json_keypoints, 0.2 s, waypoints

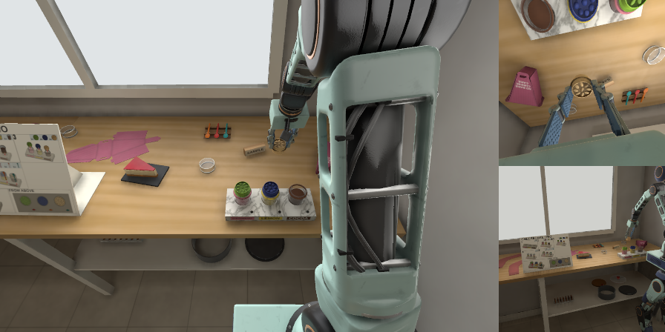R 575 34 1021, 31 3 -95, -8 100 0, 45. Base. Camera -1 135 1534, 67 0 -74, 0 -100 0
{"arm": {"points": [537.8, 30.1, 1135.1, 577.7, 1.5, 1021.0, 572.4, 66.0, 1021.3]}, "base": [0.0, 0.0, 0.000]}

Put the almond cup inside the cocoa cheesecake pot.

{"arm": {"points": [488.0, 10.4, 1134.5, 526.7, -17.7, 1020.0, 521.6, 45.0, 1020.2]}}
